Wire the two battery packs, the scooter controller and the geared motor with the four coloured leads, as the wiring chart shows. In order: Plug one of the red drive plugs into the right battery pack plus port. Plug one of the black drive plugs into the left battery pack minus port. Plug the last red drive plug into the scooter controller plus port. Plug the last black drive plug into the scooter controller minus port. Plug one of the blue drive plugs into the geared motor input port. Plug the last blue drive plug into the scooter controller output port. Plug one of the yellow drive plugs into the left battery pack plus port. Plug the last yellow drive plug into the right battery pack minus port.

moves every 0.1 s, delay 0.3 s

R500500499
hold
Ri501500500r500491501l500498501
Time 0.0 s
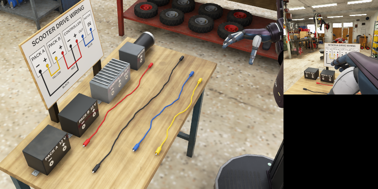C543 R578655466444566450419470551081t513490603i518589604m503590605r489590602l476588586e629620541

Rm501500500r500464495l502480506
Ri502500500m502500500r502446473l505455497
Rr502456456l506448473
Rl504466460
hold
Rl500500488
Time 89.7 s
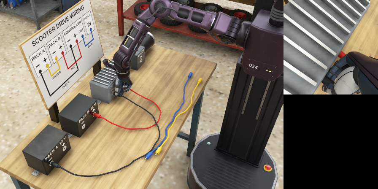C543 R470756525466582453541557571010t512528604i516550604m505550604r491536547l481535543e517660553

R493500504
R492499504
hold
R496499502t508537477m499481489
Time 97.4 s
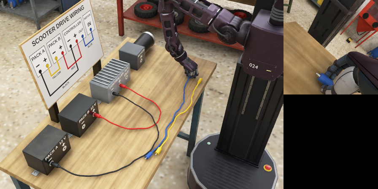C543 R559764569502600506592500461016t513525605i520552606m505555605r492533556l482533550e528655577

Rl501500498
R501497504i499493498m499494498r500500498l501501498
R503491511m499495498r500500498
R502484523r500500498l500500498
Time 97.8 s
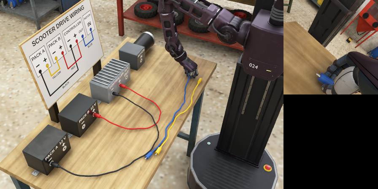C543 R559764569502600506592500461012t512527604i520551605m506553605r492533554l482533549e528655577

R499479535r500500498l500500498
R490479544500500501500
R481481548499498502500t502511497r500500498l500500498
R477487541498493507500
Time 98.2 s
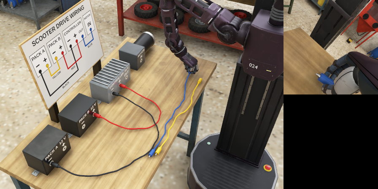C543 R560760576502600506592500461012t512527604i520551605m505552605r492533551l482533546e530651578

R480492530498485514500
R483496520498478519500r500501498l500501499
R484497514499475520500
R482498510502473518500
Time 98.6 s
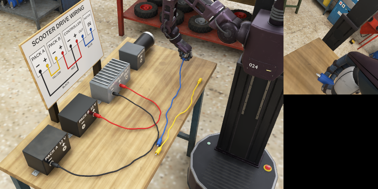C543 R552753594495600503594505466012t513527604i520551605m505552605r492533549l482533544e537645583

R480499508504472515500
R478501504506470512500
R478501501507470509500r500501499l500501499
R477502496508469507500
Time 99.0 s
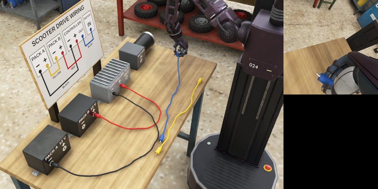C543 R544752600470595496595530501012t513527604i520551605m505552605r492534548l482534543e542639585

R476502492507469505500
R475503486505469503500
R474504481502469502500
R475505475499470502500
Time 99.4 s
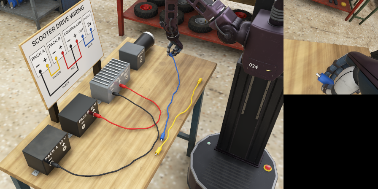C543 R534753600461592490582539543012t513527604i520551605m505552605r492535547l482535542e536639576

R475505470496473502500
R478505469494478501500
R483504473494484500500
R490502481495491500500
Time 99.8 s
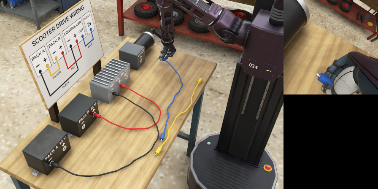C543 R524755591466591476555540573012t513527604i520551605m505552605r492535547l482535542e527643562

R496501490498496501500i498492498r499501500
R500500497499499501500
hold
hold
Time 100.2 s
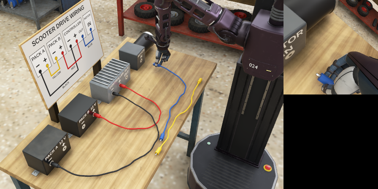C543 R517756581472589463540546580012t513527604i520551605m505552605r492535547l482535542e526643560

hold
R490500504500503500500
R479500510500505499500
R473500513499506499500
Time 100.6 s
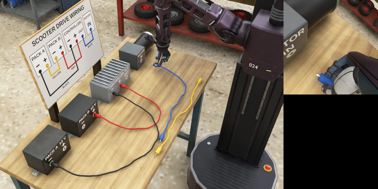C543 R518756581472588462539546580012t513527604i520550606m505552604r491536547l482535542e526643560

R475499513499505499500
R481499510
R487499506
R492499503
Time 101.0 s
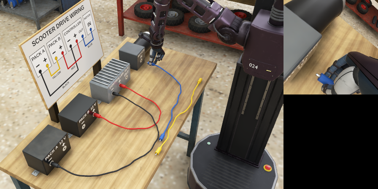C543 R509756585470588463545547576012t513527604i520550606m505552604r491536547l482535542e530643569

R495499502
R496499502
R497500501
hold
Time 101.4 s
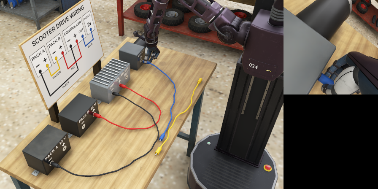C543 R504756588470588464546547576012t513527604i520550606m505552604r491536547l482535542e531645574

hold
R499499499
hold
hold
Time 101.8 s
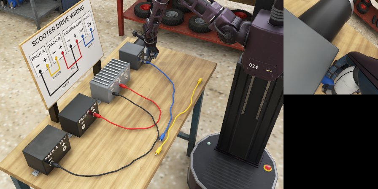C543 R503756589471588464546546576012t512527604i520550606m505552604r491536547l482535542e531646575

Rt504521492i498487494m500492496r500500501l500500501
Rt506534482i497481490m500485492
Rt508539476i496477488m499482490
Rt508539476
Rm497483491r500500499
Ri496477488m496482491
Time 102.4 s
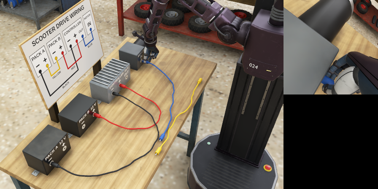C543 R503756589471588464546546576010t511528604i519549605m507551604r491536548l481535543e531646575

hold
hold
hold
R496498500
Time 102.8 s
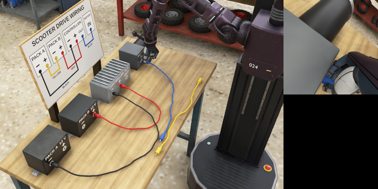C543 R503756589470588464546546576009t511529604i519550605m506551604r491536547l481535543e531646575

R493498500501500501500
R491498501
R490498501
R489497501
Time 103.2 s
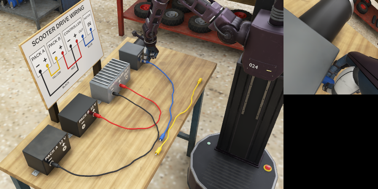C543 R503756589471588464546546576009t511529604i519550605m508551604r491536547l481535543e531646575

R489497502t511537477m496481490r500501500l501500499
R489498502
hold
R495498501t508538476i498477489
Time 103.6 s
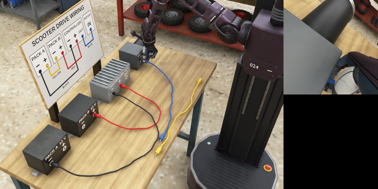C543 R501756589471589464546546576009t511529603i519550605m508551604r491536547l481535543e531646576

R498499500
R499499500
R499499500500499501500
hold
